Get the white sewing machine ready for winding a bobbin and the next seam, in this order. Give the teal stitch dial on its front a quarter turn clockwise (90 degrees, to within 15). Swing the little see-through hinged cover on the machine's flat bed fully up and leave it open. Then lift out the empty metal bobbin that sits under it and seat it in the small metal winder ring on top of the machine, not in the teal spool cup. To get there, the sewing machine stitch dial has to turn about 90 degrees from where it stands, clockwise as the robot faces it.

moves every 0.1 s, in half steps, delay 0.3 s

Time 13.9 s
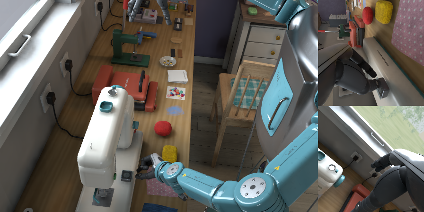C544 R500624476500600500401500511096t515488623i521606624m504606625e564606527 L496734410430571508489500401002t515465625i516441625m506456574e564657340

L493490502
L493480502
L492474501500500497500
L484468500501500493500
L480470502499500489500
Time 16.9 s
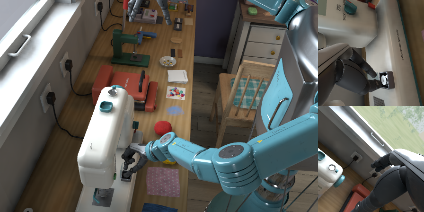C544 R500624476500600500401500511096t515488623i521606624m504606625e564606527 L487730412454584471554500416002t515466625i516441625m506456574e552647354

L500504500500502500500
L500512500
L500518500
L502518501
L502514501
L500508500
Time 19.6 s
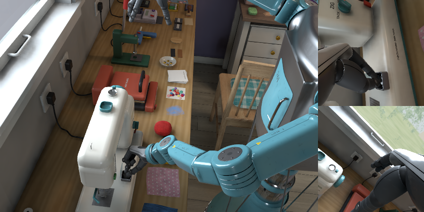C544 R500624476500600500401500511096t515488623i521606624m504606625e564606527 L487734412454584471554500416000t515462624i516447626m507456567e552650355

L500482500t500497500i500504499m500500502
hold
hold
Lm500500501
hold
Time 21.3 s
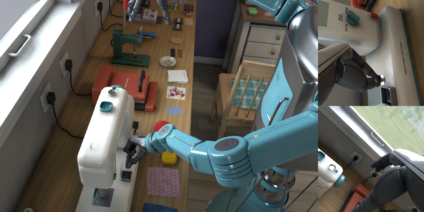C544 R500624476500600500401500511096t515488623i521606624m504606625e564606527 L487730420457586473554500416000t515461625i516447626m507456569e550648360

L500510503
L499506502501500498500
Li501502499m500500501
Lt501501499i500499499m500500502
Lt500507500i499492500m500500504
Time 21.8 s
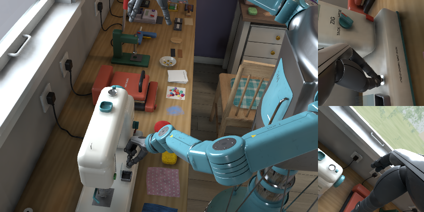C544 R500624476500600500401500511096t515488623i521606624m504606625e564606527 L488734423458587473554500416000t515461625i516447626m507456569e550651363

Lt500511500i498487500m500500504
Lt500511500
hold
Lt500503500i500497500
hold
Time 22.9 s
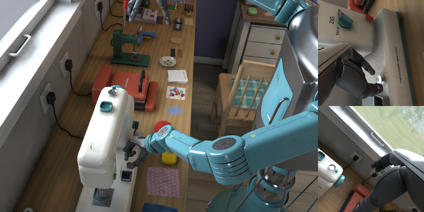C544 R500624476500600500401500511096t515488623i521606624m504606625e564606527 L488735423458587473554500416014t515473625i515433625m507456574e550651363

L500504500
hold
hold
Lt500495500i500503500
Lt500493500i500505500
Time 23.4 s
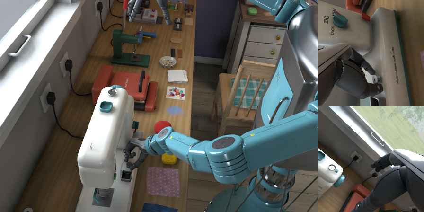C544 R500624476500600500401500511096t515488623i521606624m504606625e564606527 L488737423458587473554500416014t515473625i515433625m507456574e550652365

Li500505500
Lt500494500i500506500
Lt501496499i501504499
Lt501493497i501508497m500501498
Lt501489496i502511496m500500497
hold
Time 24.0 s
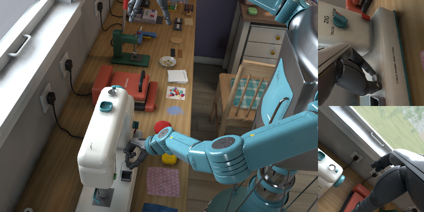C544 R500624476500600500401500511096t515488623i521606624m504606625e564606527 L488737423458587473554500416007t515469625i515437626m507456574e550652365

Lt501488497m500500497
Lt501489497m500500497
Lm500500497
hold
L500496500m500500497
L502488501
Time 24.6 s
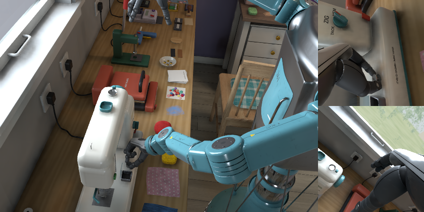C544 R500624476500600500401500511096t515488623i521606624m504606625e564606527 L488737423458587473554500416006t515468624i516438625m507456569e550652365

L502472504
L503456505m500500497
L505438509
L504422514
L503408518e488434493
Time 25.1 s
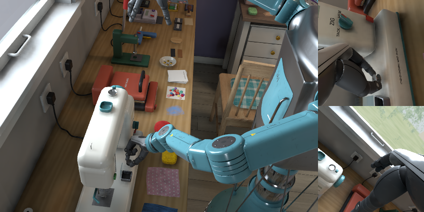C544 R500624476500600500401500511096t515488623i521606624m504606625e564606527 L488732424458587473554500416006t515468624i516438625m507456565e549649363

L505400519e488426496
L505396519
L505394519
L504394521
L503398525
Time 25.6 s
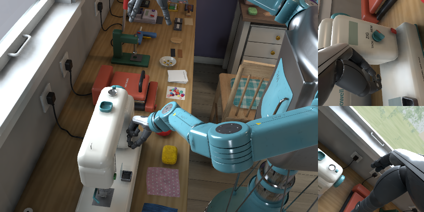C544 R500624476500600500401500511096t515488623i521606624m504606625e564606527 L489711428458586473554500416006t515468624i516438625m507456563e547636361

L495406532e499438520
L483416540e495446537
L471428549e494458549
L461444558
L452460562
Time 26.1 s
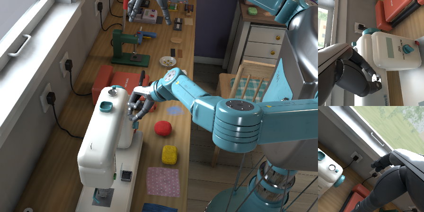C544 R500624476500600500401500511096t515488623i521606624m504606625e564606527 L489685434458587473554500416006t515468624i516438625m507456563e547620362

L451478561
L453490555
L459502547
L468510536
L477512528
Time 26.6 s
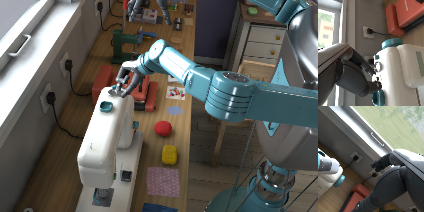C544 R500624476500600500401500511096t515488623i521606624m504606625e564606527 L477674451458587473554499416006t515468624i516438625m507456563e545615382

L485508519
hold
hold
hold
hold
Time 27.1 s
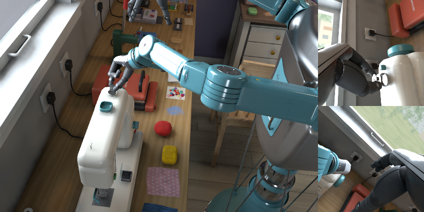C544 R500624476500600500401500511096t515488623i521606624m504606625e564606527 L472676457458587473554500416006t515468624i516438625m507456563e544620391

hold
L500502497
L498504493
L498508493500498500500
L498510496
L500512500
L500512500
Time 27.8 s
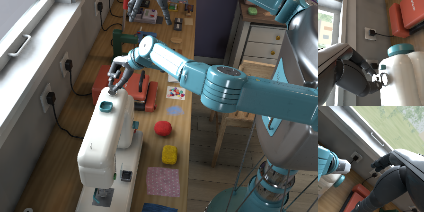C544 R500624476500600500401500511096t515488623i521606624m504606625e564606527 L472676456458587473554500416006t515468624i516438625m507456563e544620390

L500512500
L500512500
L502510501
hold
L500500500
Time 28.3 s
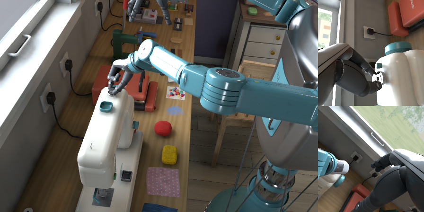C544 R500624476500600500401500511096t515488623i521606624m504606625e564606527 L472679456458586473555500416006t515468624i516438625m507456563e544621390

hold
hold
hold
hold
hold
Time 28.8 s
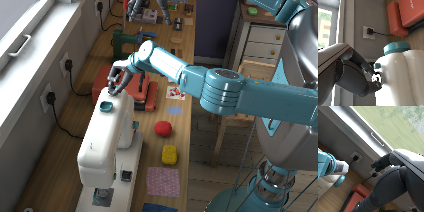C544 R500624476500600500401500511096t515488623i521606624m504606625e564606527 L472680456458587473555500416006t515468624i516438625m507456563e544622390

Lt501492498i501508498m500499499
Lt500497499i500503499m500499500
Lt500501500i500499500m500501500
Lt500501500i500499500m500501501
Lt500502500i500498500
Lt500502500i500498500
Lt500506500i500494500m500500501
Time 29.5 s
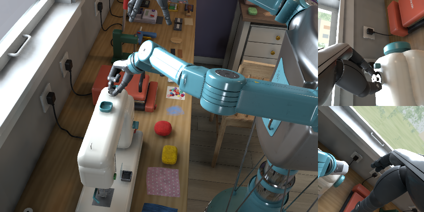C544 R500624476500600500401500511096t515488623i521606624m504606625e564606527 L472680456458587473555500416008t515469624i515436625m507456563e544622390

Lt501506500i500494500m500500505
Lt501504500i500494500m500501507
Li500499500m499501507
L500498500t500502500i500499500m499500506
L501490498
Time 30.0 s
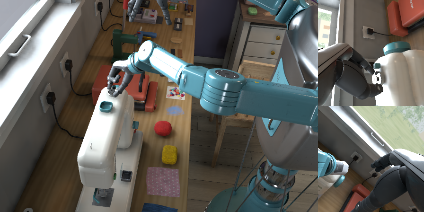C544 R500624476500600500401500511096t515488623i521606624m504606625e564606527 L472680456458587473555500416018t515476624i515430625m507457568e544622390

L504478498498502499500t500503500i500498500
L513466490t500508500i500493500
L525458479t500508500i500492500
L536450465t500507500
L547448458
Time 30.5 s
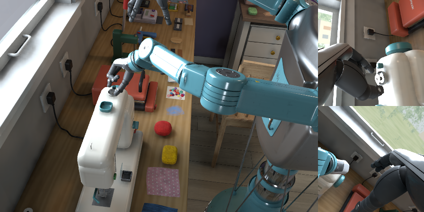C544 R500624476500600500401500511096t515488623i521606624m504606625e564606527 L472677456458587473554499416021t515478624i515428625m506457574e544621390

L549446455
L549448455e519454435
L546454460
L538462466
L521476481
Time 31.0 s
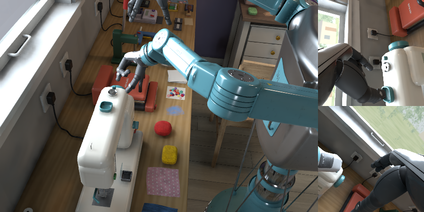C544 R500624476500600500401500511096t515488623i521606624m504606625e564606527 L484662445458586473554500416032t515486624i515421625m506457574e547609373

L508492493
hold
L499500502500500500500
hold
hold
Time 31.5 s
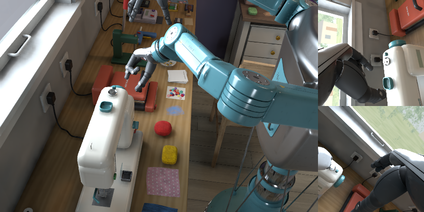C544 R500624476500600500401500511096t515488623i521606624m504606625e564606527 L489657440458587473554499416032t515486624i515421625m506457574e549605367

hold
hold
hold
hold
hold
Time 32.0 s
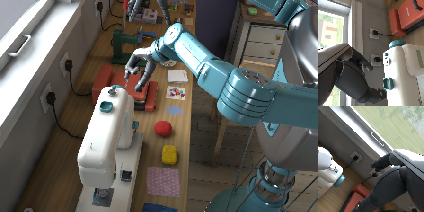C544 R500624476500600500401500511096t515488623i521606624m504606625e564606527 L489657441458587473554500416032t515486624i515421625m506457574e549605367

hold
hold
hold
hold
hold
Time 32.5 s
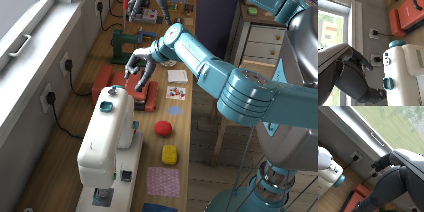C544 R500624476500600500401500511096t515488623i521606624m504606625e564606527 L489657441458587473554499416032t515486624i515421625m506457574e549605367

done
